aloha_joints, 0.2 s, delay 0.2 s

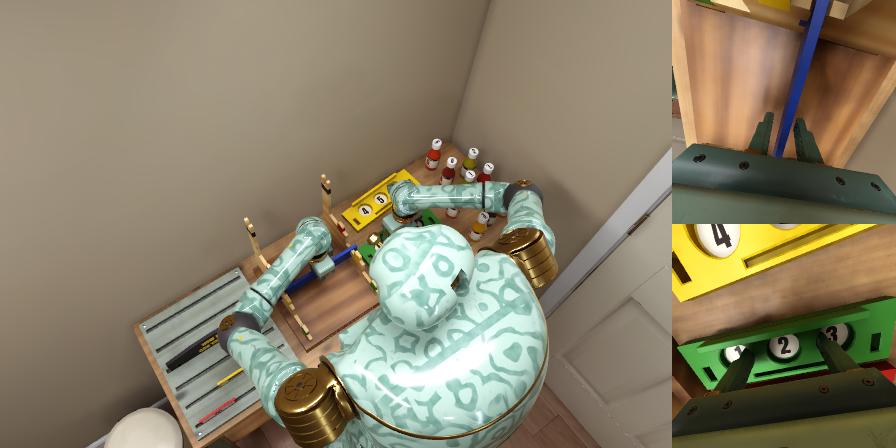R joints 43 48 -68 97 81 -90 74, 409 -270 778, 0 0 -100, 0 -100 0, 84. L joints 58 12 -77 87 89 -111 17, 420 10 842, 0 -1 -100, 100 0 0, 29. Torso joints 367. Base. Camera -114 298 2168, 41 -27 -87, -56 -83 -1
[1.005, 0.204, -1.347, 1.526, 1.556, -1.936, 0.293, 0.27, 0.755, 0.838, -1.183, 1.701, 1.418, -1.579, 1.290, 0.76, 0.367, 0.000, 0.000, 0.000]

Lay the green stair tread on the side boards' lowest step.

[1.052, 0.222, -1.347, 1.586, 1.635, -1.992, 0.358, 0.27, 0.782, 0.864, -1.179, 1.757, 1.462, -1.629, 1.333, 0.67, 0.367, 0.000, 0.000, 0.000]
